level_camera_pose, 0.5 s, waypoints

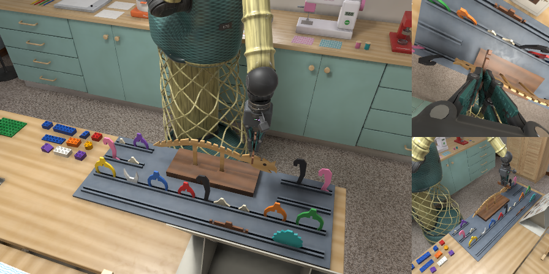R 150 730 807, 0 100 1, -98 0 18, 6. Base. Camera 935, 0 66 75, 100 1 0
R537683452500600501402500518006 B500500500

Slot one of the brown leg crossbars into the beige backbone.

R529690457500600501406500533000
